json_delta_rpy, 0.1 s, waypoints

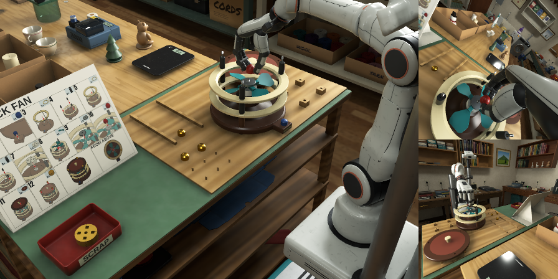R 560 -109 184, 1 -1 -100, 100 2 1, 21, tips 21 46 176, 33 89 177, 9 87 177, -14 60 80, -31 59 73. Base. Camera -240 860 883, 56 -54 -62, -71 -70 -3

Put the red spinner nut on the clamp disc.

{"arm": {"position": {"x": -0.3, "y": 3.6, "z": -5.5}, "rotation": {"roll": 0.0, "pitch": -0.2, "yaw": -0.2}, "grip": 0.05, "thumb": {"thumb_x": 0.8, "thumb_y": 6.0, "thumb_z": -1.8}, "index": {"index_x": -0.3, "index_y": -3.3, "index_z": -0.9}, "middle": {"middle_x": -0.1, "middle_y": -3.4, "middle_z": -1.2}, "ring": {"ring_x": -0.2, "ring_y": 0.4, "ring_z": -0.4}, "little": {"little_x": 0.6, "little_y": 0.0, "little_z": 0.0}}, "base": {"forward": 0.0, "left": 0.4, "turn_left": 0.0}}
